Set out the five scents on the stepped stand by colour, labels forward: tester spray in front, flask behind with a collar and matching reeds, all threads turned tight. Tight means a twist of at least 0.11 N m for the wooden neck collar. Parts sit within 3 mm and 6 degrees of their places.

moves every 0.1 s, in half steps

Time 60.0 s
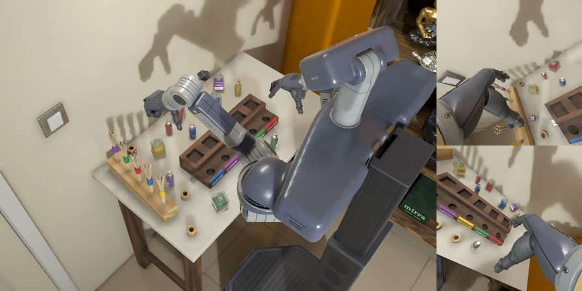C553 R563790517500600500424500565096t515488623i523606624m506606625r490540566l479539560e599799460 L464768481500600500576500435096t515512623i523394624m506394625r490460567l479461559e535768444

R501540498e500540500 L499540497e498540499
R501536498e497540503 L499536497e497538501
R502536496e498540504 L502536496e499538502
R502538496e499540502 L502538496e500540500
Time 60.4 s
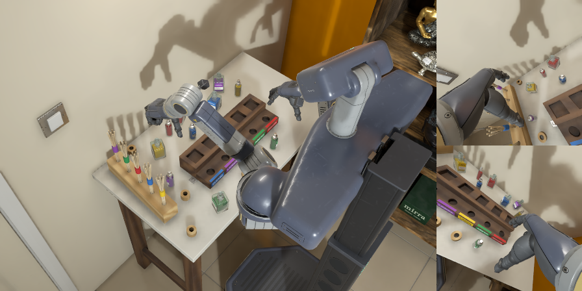C553 R563798517500600500424500565096t515488623i523606624m506606625r490540566l479539560e599808460 L464777481500600500576500435096t515512623i523394624m506394625r490460567l479461559e535777444

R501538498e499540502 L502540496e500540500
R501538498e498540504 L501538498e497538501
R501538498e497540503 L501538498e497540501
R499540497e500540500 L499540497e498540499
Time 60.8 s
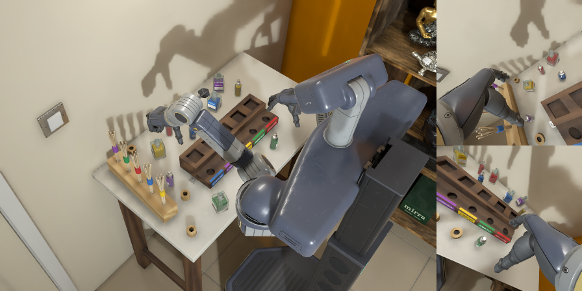C553 R563807517500600500424500565096t515488623i523606624m506606625r490540566l479539560e599817460 L464786481500600500576500435096t515512623i523394624m506394625r490460567l479461559e535786444

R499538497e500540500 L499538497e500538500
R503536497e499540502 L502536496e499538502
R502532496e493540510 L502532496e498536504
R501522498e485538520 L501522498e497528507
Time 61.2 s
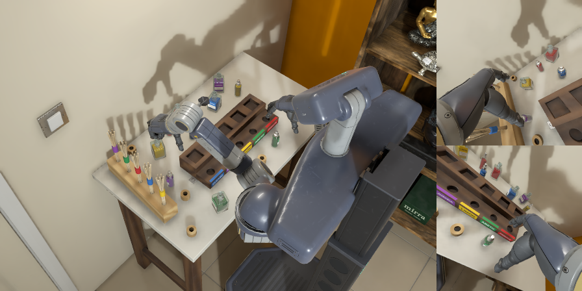C553 R564815517500600500424500565096t515488623i523606624m506606625r490540566l479539560e599826461 L464794481500600500576500436096t515512623i523394624m506394625r490460567l479461559e534795444

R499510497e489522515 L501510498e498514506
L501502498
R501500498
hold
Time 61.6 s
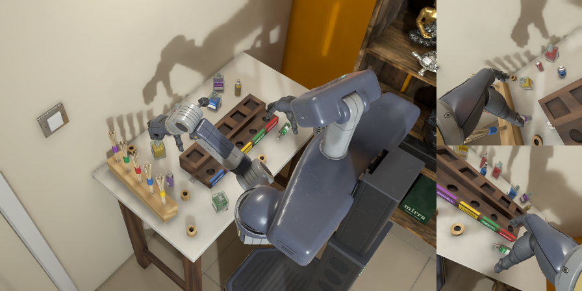C553 R563816517500600500424500565096t515488623i523606624m506606625r490540566l479539560e597828463 L464794481500600500576500436096t515512623i523394624m506394625r490460567l479461559e534797445

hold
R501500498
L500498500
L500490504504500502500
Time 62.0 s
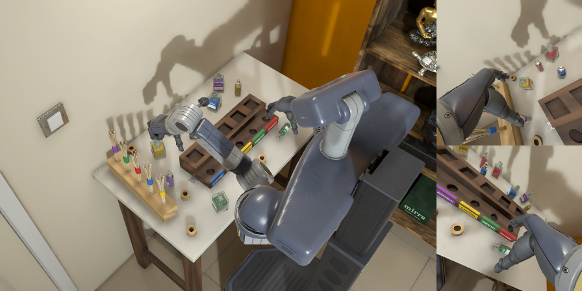C553 R563816517500600500424500565096t515488623i523606624m506606625r490540566l479539560e597828463 L464794482500600500576500436096t515512623i523394624m506394625r490460567l479461559e534796445

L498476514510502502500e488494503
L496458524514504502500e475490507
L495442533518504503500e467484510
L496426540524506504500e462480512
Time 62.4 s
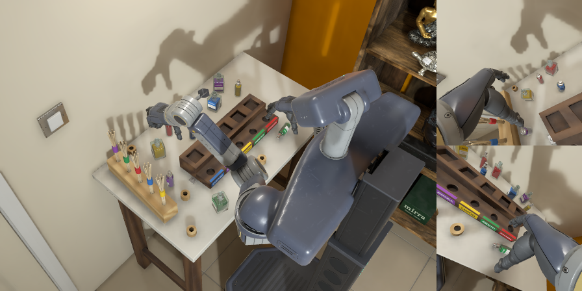C553 R563816517500600500424500565096t515488623i523606624m506606625r490540566l479539560e598828462 L463784489498599512574510434096t515512623i523394624m506394625r490460567l479461559e530794447

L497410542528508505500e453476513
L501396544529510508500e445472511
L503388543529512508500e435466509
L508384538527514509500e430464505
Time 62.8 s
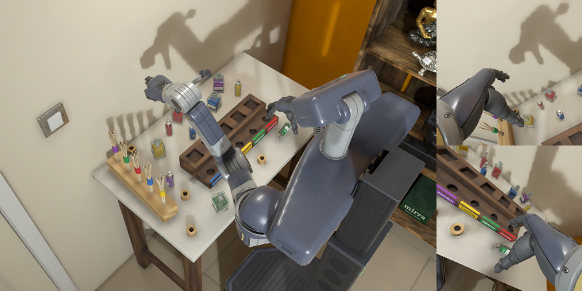C553 R563816517500600500424500565096t515488623i523606624m506606625r490540566l479539560e597828463 L463760500494594533568528432096t515512623i523394624m506394625r490460567l479461559e518788449

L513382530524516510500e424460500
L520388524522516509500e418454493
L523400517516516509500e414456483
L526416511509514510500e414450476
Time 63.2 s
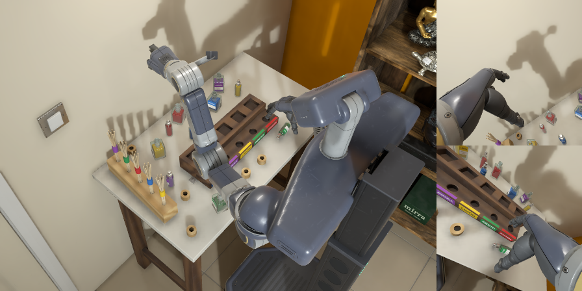C553 R563816517500600500424500565096t515488623i523606624m506606625r490540566l479539560e597828463 L468736506491589545556542429096t515512623i523394624m506394625r490460567l479461559e500777448

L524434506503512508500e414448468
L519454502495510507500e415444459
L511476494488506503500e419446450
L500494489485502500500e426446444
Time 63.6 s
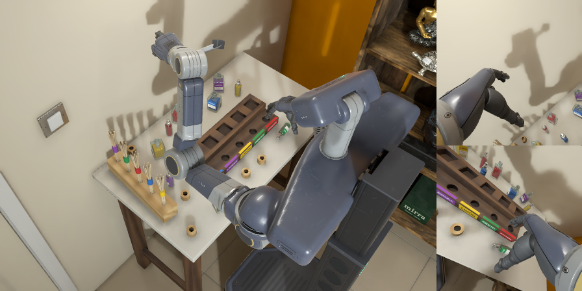C553 R563816517500600500424500565096t515488623i523606624m506606625r490540566l479539560e597828463 L471728506489591540550540423096t515512623i523394624m506394625r490460567l479461559e481765439

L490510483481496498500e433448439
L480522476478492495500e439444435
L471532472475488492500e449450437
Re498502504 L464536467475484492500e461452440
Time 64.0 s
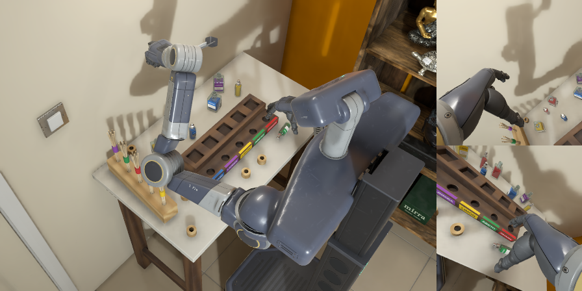C553 R563816517500600500424500565096t515488623i523606624m506606625r490540566l479539560e598828462 L465734501491597522558523422096t515512623i523394624m506394625r490460567l479461559e468753425

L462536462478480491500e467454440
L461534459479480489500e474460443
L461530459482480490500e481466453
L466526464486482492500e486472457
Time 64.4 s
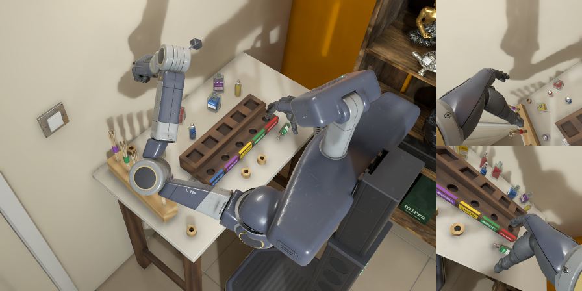C553 R563816517500600500424500565096t515488623i523606624m506606625r490540566l479539560e598828462 L457742491496600506571507430096t515512623i523394624m506394625r490460567l479461559e462744413

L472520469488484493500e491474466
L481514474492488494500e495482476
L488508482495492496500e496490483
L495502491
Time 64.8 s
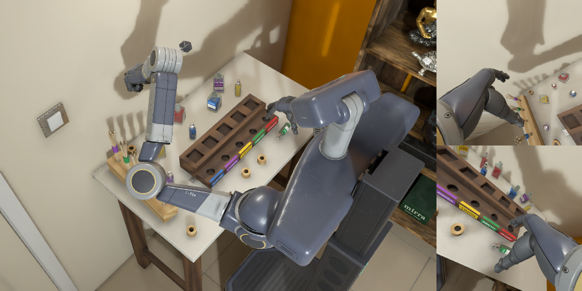C553 R563816517500600500424500565096t515488623i523606624m506606625r490540566l479539560e597828463 L452745486500600500576500435096t515512623i523394624m506394625r490460567l479461559e460740407

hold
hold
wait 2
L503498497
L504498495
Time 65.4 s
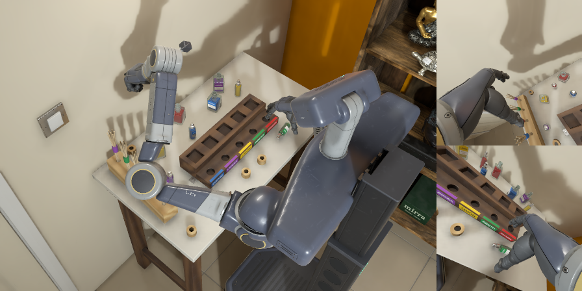C553 R563816517500600500424500565096t515488623i523606624m506606625r490540566l479539560e598828463 L453745486500600500576500435096t515512623i523394624m506394625r490460567l479461559e460740407

hold
hold
hold
R497494503 L502500501500498500500t500492501i500511501m500508500
R493488506 L503500503t500488501i500515501m500512500
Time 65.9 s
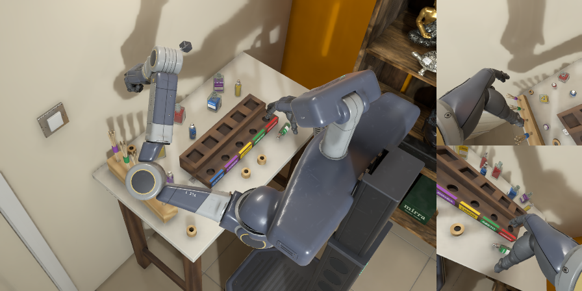C553 R563816517500600500424500565096t515488623i523606624m506606625r490540566l479539560e597828464 L453745486500600500577500436096t515511624i523397625m506396625r490460567l479461559e460740407

R492486508 L502500505500496500500t500488501i501513500m500512500
R488484508501500503500e491498531 L502500505t500488500i501511500m500512500
R488484508e508498536 L505500504500498500500t500487500i500512500m500512500
R495488507500500500500e522498540 L505500504500496500500t500487500i500506500m500512500
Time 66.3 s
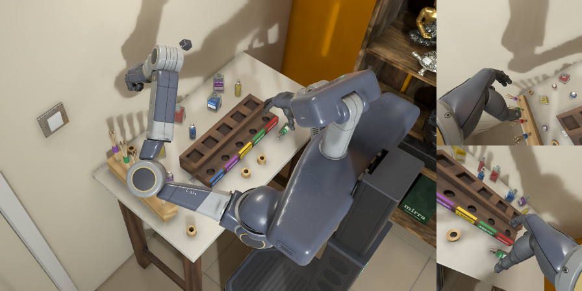C553 R560812519499600500424499565096t515488623i523606624m506606625r490540566l479539560e596828471 L453746488500600500578500438065t515494624i524415625m506412625r490460567l479461559e461739408

R492484509e533494551 L504508506t500495500i500505500m500505500
R486482512e542488564 L505516509500494500500t500496500i500503500m500505500
R485484515e538484564 L504520511500492500500t500497500m500502500r500500499
R483482514e524482560 L504522511500494500500t500501500i500501500m500501500
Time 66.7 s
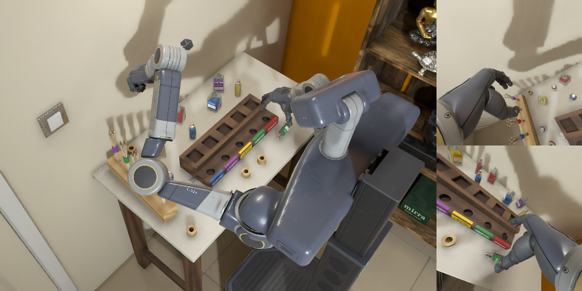C553 R558809522500600500424500565096t515488623i523606624m506606625r490540566l479539560e603826483 L454749490500600500581500441051t515487624i524421625m506420625r490460566l479461559e461740410

R481480514500500500500e515480556 L504522511500494500500t500496500i500502500m500502500
R481480514e510478554 L504520511500492500500t500499500i501500500m500501500
R483480514500500500500e505478550 L503520508499494502500t500499500i500499500
R482478516e502476546 L505522509500494500500i500499500
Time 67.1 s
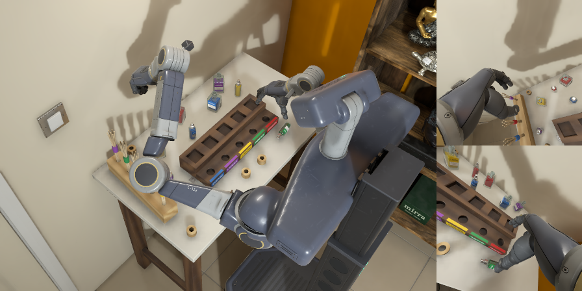C553 R553805526500600500424500565096t515488623i523606624m506606625r490540566l479539560e606821496 L454754493500600500584500445049t515485624i524421625m506421625r490460566l479461559e462742412

R472476525e495472552 L506532518500490500500
R444470550e487454577 L508568536500480500500
R427466575e476442587 L512602553500470500500
R438472593e477448569 L513612560500466500500
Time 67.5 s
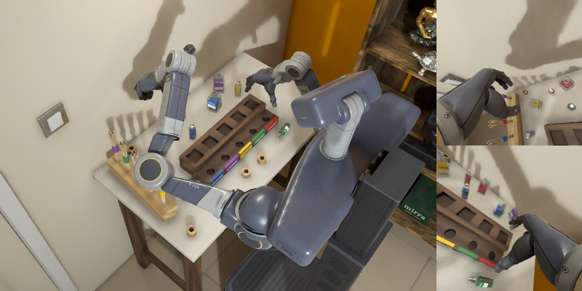C553 R542799537501600500424501565096t515488623i523606624m506606625r490540566l479539560e603811512 L456768501500600499591499458050t515485624i524421625m506421625r490460566l479461559e464748419

R467484603 L514612558500466500500
R500496611 L515610556502468501500
R524508617 L516610555501468503500e551538563
R531526616 L515606552499470502500
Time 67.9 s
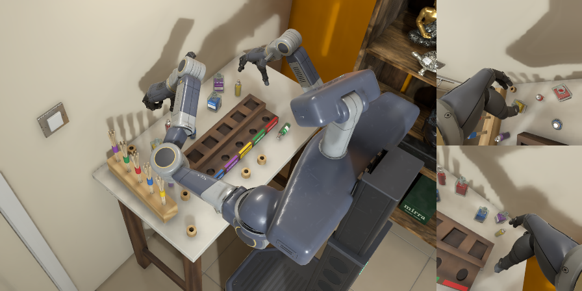C553 R539798561500600499424501565096t515488623i523606624m506606625r490540566l479539560e603804519 L459794514500600499599500483050t515485624i524421625m506421625r490460566l479461559e474758433

R530536602 L511598546500474500500
R521534572 L506582531502480501500
R513524540 L504558515502488501500
R507510514 L501526503
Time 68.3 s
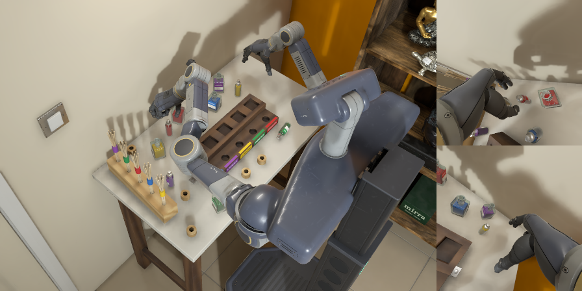C553 R544805579500600499424500565096t515488623i523606624m506606625r490540566l479539560e605803520 L460812522500600499600500498050t515485624i524421625m506421625r490460566l479461559e485764443

R504502500
hold
hold
hold
hold
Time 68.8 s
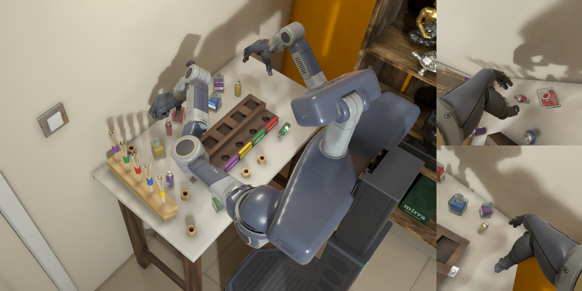C553 R544805579500600500424500565096t515488623i523606624m506606625r490540566l479539560e605803520 L460813523500600499600500499050t515485624i524421625m506421625r490460566l479461559e485765443

R500496496
R501496494
hold
hold
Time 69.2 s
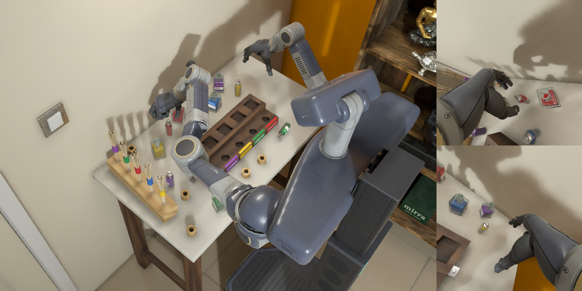C553 R544805579500600500424500565096t515488623i523606624m506606625r490540566l479539560e605803520 L460813522500600500600500498050t515485624i524421625m506421625r490460566l479461559e485765443

L499506497t500498500i500502500m500502500
L500514496t500490500i500510500m500510500
L502530496t500488500i500512500m500512500
L502542496t500489500i500512500m500512500
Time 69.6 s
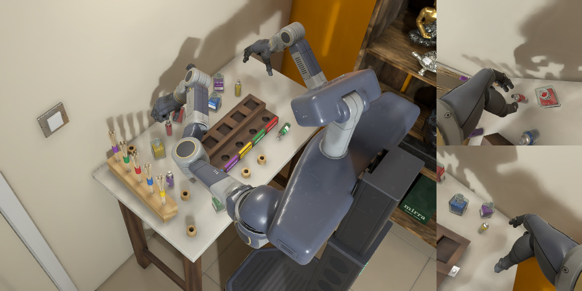C553 R544805579500600500424500565096t515488623i523606624m506606625r490540566l479539560e605803520 L460818523500600499600500498030t515476625i524431626m506431626r490460566l479461559e486767443

L502548496t500499500i500501500m500501500
L499546497t500495499i499503499m500503499r500500499l500499499
L500534496t500499500i500501500m500501500r499500500l500499500
L500518496t500496499i500504499m500504499
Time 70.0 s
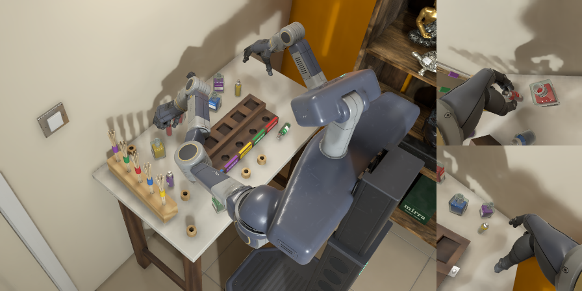C553 R544805579500600500424500565096t515488623i523606624m506606625r490540566l479539560e605803520 L460827522500600499600500498024t515473624i524434625m506434625r490460566l479461559e487771443

L502506496t500493498i500505499m500504499r500500498l500500498
Lt501490497i499506499m500505498r500500497
L501500498i499505499
Lt501491498m500505499r500500497l501499498
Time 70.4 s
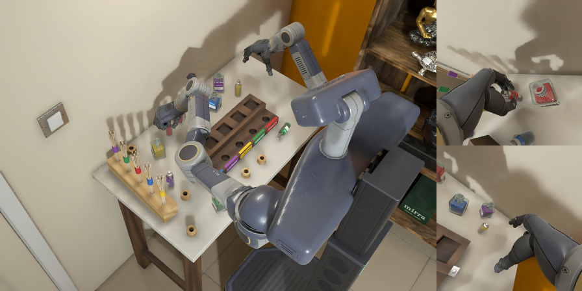C553 R544805579500600500424500565096t515488623i523606624m506606625r490540566l479539560e605803520 L460828523500600500600500498021t515471624i524435625m506436625r490460563l479461557e488772443

Li499505499r500500497l501499498
R501494498 L500498496l501499498
R507478505 L502488496r500500497l500500498
R513462514 L505474498502502501500e492484499
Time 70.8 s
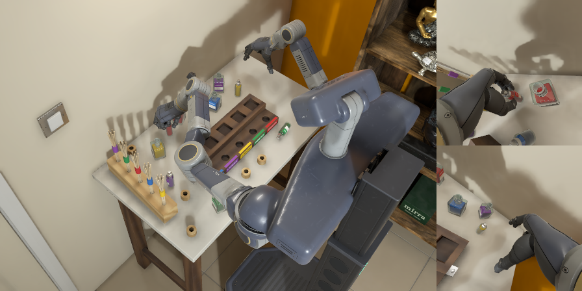C553 R545802580500600500424500565096t515488623i523606624m506606625r490540566l479539560e605802521 L461826523500600500600500498021t515471624i523435625m506436625r490460560l479460554e487772443

R529450530 L519448502502512501500r500499497l500500498
R540444543e514450534 L539426506500526500500
R545448547 L570418515501546498500
R544458545 L595422521501560498500r500499498l500499499
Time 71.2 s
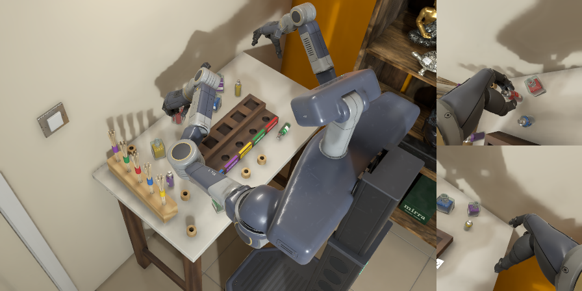C553 R552792589500600500424500565096t515488623i523606624m506606625r490540566l479539560e607792528 L470813525500600500597500478021t515471624i523435625m506436625r490459558l479460552e483766440

R532478533 L609440525500570500500
R517496520 L613464525500574500500e497490501
R508502508 L615482525500576500500i499506498r499498499l500499499e503496503
L615494527500576500500e511504509
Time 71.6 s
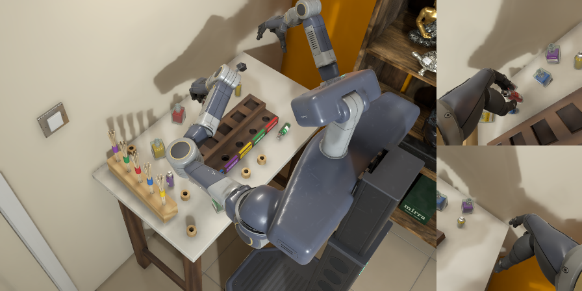C553 R557790594500600500424500565096t515488623i523606624m506606625r490540566l479539560e608789530 L498804532500600500565500424020t515471624i523436625m506436625r490457556l478458551e482764440

L616500528501576498500e518506514
R502498496 L617500526501576498500
L617498526501576498500
L615498527501576498500
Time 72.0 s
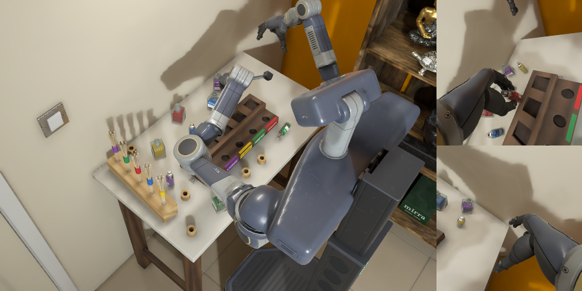C553 R557790594500600500424500565096t515488623i523606624m506606625r490540566l479539560e609789530 L524804539500600499512499401020t515471624i523436625m506436625r489457556l478458551e487766444

L615498527503576499500
L616500528503576499500
L615500525500576500500
L608500522500576500500
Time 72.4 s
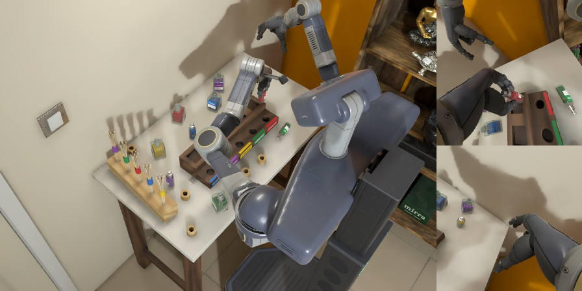C553 R557790594500600500424500565096t515488623i523606624m506606625r490540566l479539560e609789530 L550804545500600499455499411020t515471624i523436625m506436625r489457556l478458551e502766452

L580510506503574499500
L544520484503572499500
L499536461502566501500
L471546446502558501500e482522492
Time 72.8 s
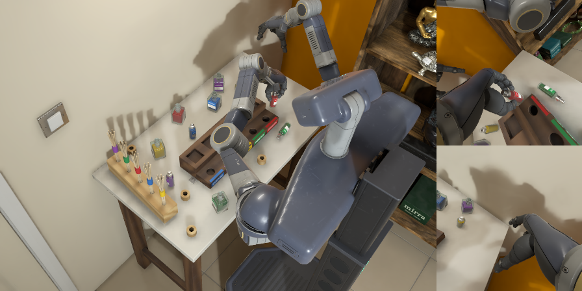C553 R558790594500600500424500565096t515488623i523606624m506606625r490540566l479539560e608789530 L556810541500600500416500446020t515471624i523436625m506436625r489457556l478458551e513767456

L463546454500540500500
L475538467500524500500
L490520483500512500500
L497504492
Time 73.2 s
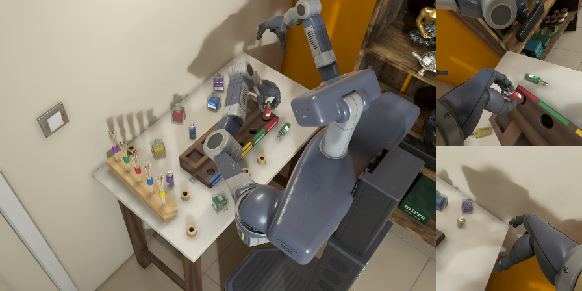C553 R557790594500600500424500565096t515488623i523606624m506606625r490540566l479539560e608789530 L552817536500600500408500460020t515471624i523436625m506436625r489457556l478458551e509771454

L500498496
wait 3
L500498496
hold
hold
L500500496502496501500
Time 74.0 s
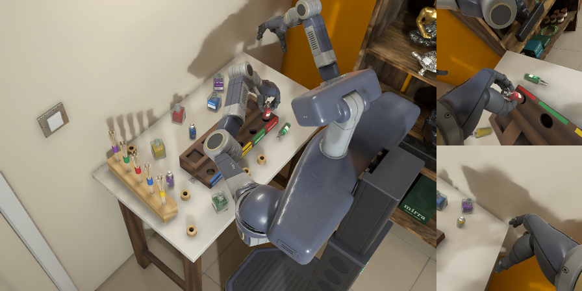C553 R557790594500600500424500565096t515488623i523606624m506606625r490540566l479539560e608789530 L552817536500600500408500460020t515471624i523436625m506436625r489457556l478458551e509771454

L501500494504494500500
L501504494503496499500
L500508496
L502514496
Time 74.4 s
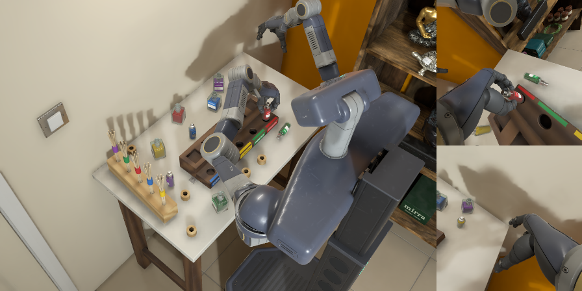C553 R557790594500600500424500565096t515488623i523606624m506606625r490540566l479539560e608789530 L552818535500600501410501457020t515471624i523436625m506436625r489457556l478458551e507774452

L502518496
L500520496
L499518497
L499512497
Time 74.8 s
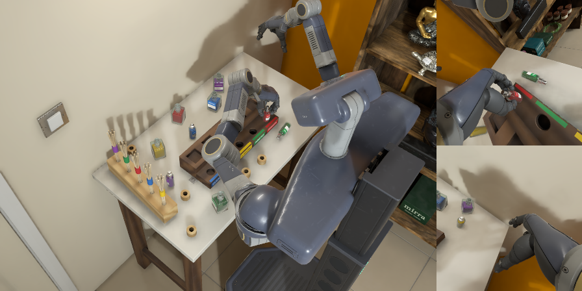C553 R557790594500600500424500565096t515488623i523606624m506606625r490540566l479539560e608789530 L552823535500600501410501457020t515471624i523436625m506436625r489457556l478458551e508776452

L500506496
hold
hold
Rt500508501i500489501m500492500 L500502496t501495499i500503499m500502499
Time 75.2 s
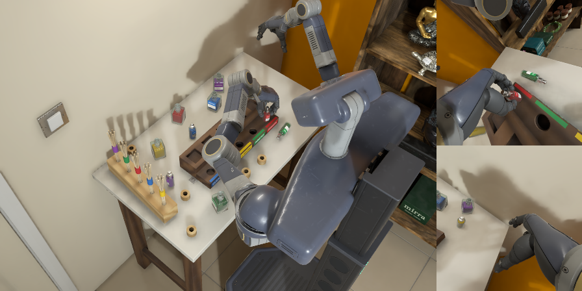C553 R557790594500600500424500565096t515488623i523605624m506606625r490540566l479539560e608789530 L552824535500600502410501457020t515471624i523436625m506436625r489457556l478458551e508776452

Rt500512501i500485501m500488500 Lt500501500i500501500m500501500
Rt500512501i501487500m500488500 Lt500502500i500498500m500498500
Rt500512500i501489500m500488500 L500498496t500503500i500497500m500497500
Rt500513500i500488500m500488500 L499486497t500503500i500496500m500496500
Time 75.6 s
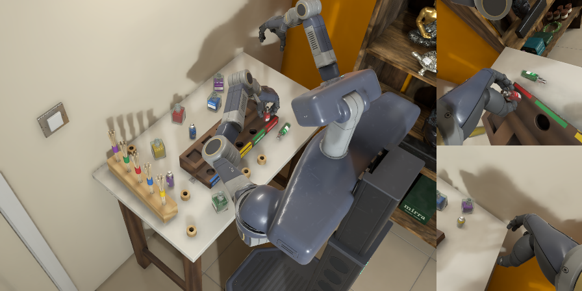C553 R557790594500600500424500565070t515504624i524587625m506590625r490540566l479539560e608789530 L552824535500600501410501457026t515474624i524433625m506434625r489457556l478458551e508776452

Rt500513500i500494500m500488500 L501470498t500507500i500492500m500491500r500501502l500501501
Rt500505500i500495500m500495500 L502446496t500507500i500492500m500491500r501504504l501502505
Rt500504500i500497500m500495500 L500426496r500501505l500501503
Rt500501500i500498500m500499500 L500412496i500497500r500501503l501502505e495454511
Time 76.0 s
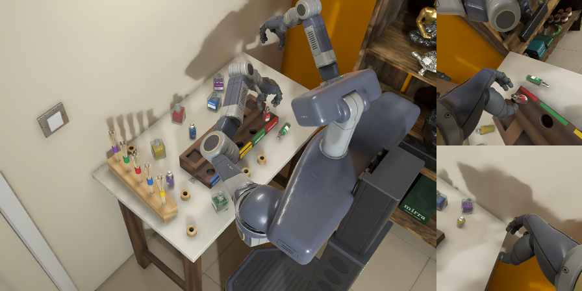C553 R557790594500600500424500565054t515512624i524580625m506582625r490540566l479539560e608789530 L551813535500600502410501457040t515481624i524426625m506425625r490459559l478459554e506772453

R497496497500502500500t500506500i500496500m500496500r500501498l500500498 L501404494r500499504l500500503e495446511
R489494491500510500500t500501500i500499500m500499500r500501500l500500499 L492402483500496500500t500501500
R476494481502522501500t500505500i500497500m500496500r500500499 L478404469500492500500r500499503l500500502
R454512465500544500500t500499500i500501500m501500500r500500501l500500501 L458408445500486500500r500500502
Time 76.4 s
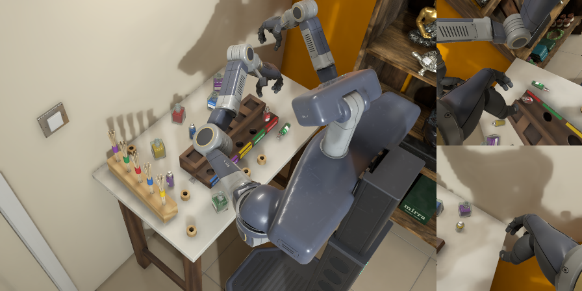C553 R554790592499600500433500574046t515517624i524577625m506578625r490540565l479539559e607790529 L548789531500600502412501453043t515482624i524424625m506424625r490458564l478460558e501763452

R435536453501564498500 L442416423500482500500
R423550445501574498500i500502500m500501500 L430436409498478499500r500501501l501500501e411500444
R420556444500580500500 L426458403498476499500r500501501e410508431
R423558445500578500500 L426482403498476499500e416520421
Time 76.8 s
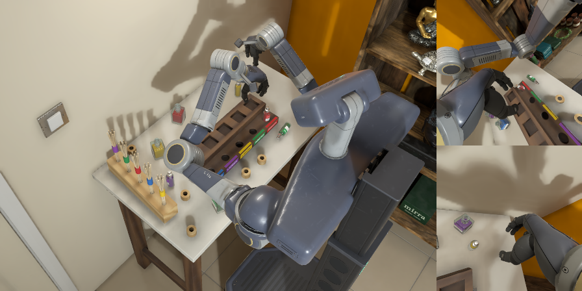C553 R536802580500600500484500599049t515515624i524579625m506579625r490541566l479539560e596799524 L533777511500600502421501439043t515482624i524424625m506424625r490459565l479460559e481763440

R432556451502570501500 L426496403498474499500r500501501l500501501
R452550464502552501500 L427500401498474499500
R471542477500532500500 L427500401498476499500
R488524488500516500500 L427500401498476499500e454526404
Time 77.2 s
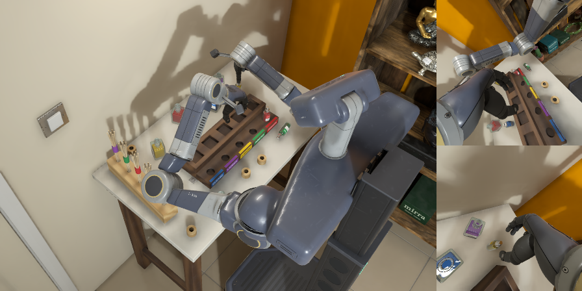C553 R527812574500600500518500598049t515515624i524579625m506579625r490541566l479539560e584802520 L516777490500600502434501425043t515482624i524424625m506424625r490460566l478461560e467770420

L426500403498476499500
L424500402498476499500
R501498498 L424500402497474501500
L424500402498474499500e488524395
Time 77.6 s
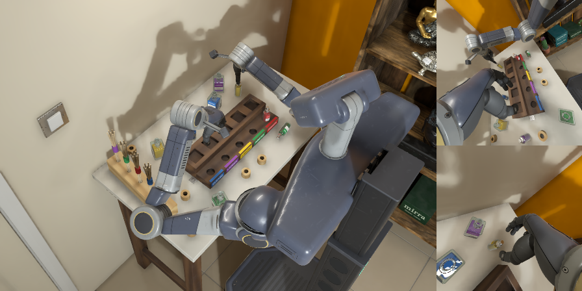C553 R527813573500600500519500598049t515515624i524579625m506579625r490541566l479539560e583802519 L499777468499600501451501413043t515482624i524424625m506424625r490460566l478461560e460776398

L424500402498476499500
L424500402498476499500e503510386
L426500403500476500500e511500378
L427500401500476500500e521496379
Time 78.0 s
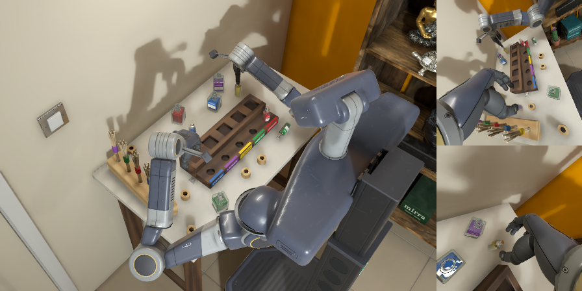C553 R527813573500600500519500598049t515515624i524579625m506579625r490541566l479539560e583802519 L482777447500600501468501405043t515482624i524424625m506424625r490460566l478461560e461779371

L426500403498476499500e531494387
L425498405498476499500e538486390
L425498405498474499500e544496408
L426500403497474501500e550492415
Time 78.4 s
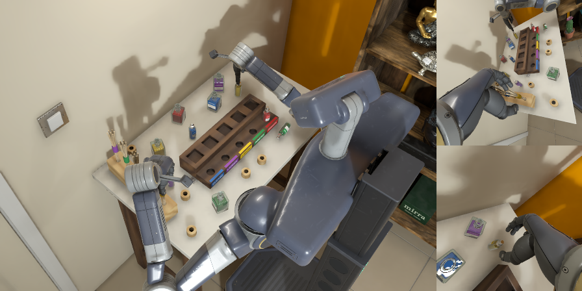C553 R527813573500600500519500598049t515515624i524579625m506579625r490541566l479539560e583802519 L465777425500600501487501401043t515482624i524424625m506424625r490460566l478461560e470778347

L428502404499476502500e550488424
L430510409500476500500e549506442
L434524415500478500500e544522464
L442550427497480501500e543534475
